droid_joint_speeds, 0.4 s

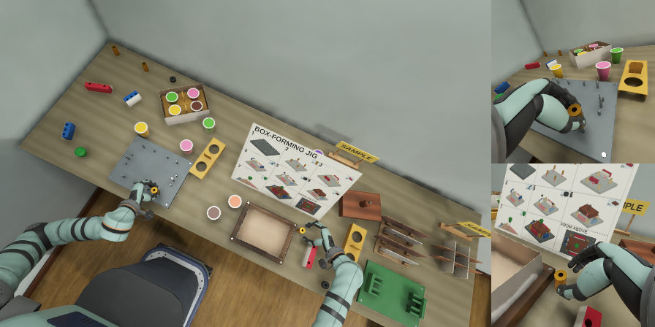R joints 31 57 -13 58 126 -70 -1, 550 -427 48, -6 61 -79, 100 10 0, 34, tips 13 16 104, 18 62 105, 3 63 105. L joints 22 29 -38 131 30 -120 144, 441 138 82, 39 -34 -86, -70 -71 -4, 14, tips 11 -26 104, 17 -51 105, 3 -53 106. Torso joints 234. Base. Camera 381 -138 964, 32 3 -95, 42 -90 11

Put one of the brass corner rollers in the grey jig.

[-0.02, -0.02, -0.01, 0.03, -0.03, 0.05, 0.00, 0.58, 0.000, 0.000, 0.000, 0.000, 0.000, 0.000, 0.000, 0.000, 0.000, 0.01, 0.02, -0.07, -0.06, -0.04, 0.03, 0.04, 1.00, 0.004, 0.000, 0.002, 0.000, 0.000, 0.000, 0.000, 0.000, 0.000, 0.000, 0.000, 0.000, 0.000]
